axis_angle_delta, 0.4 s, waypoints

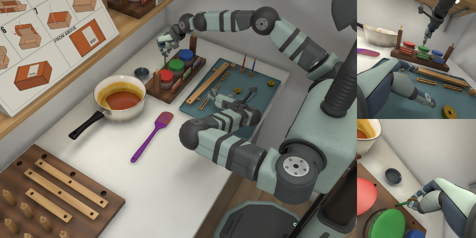R 720 -206 103, -1 -1 -100, 100 0 -1, 0, tips 12 30 105, 14 46 106, 5 38 53, -9 36 47. L 428 -183 50, 38 -83 -40, -91 -42 -1, 79, tips 12 7 104, 19 -82 106, 6 -86 105, -8 -34 55. Base. Camera 117 731 971, 32 -57 -76, -85 -52 3

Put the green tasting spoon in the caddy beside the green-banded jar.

right position: 0.0 0.0 0.0; gripper: 0.9; thumb: 0.0 -0.7 0.0; index: -0.1 1.0 0.0; middle: 0.0 0.0 0.3; ring: 0.0 -0.1 0.3
left position: 0.0 0.0 0.0; rotation: -0.02 1.00 -0.01 0.1; gripper: 7.9; thumb: 0.0 0.0 0.0; index: 0.0 -0.4 -0.2; middle: 0.0 0.0 0.0; ring: 0.0 0.0 -0.1
base: 0.0 0.0 0.0
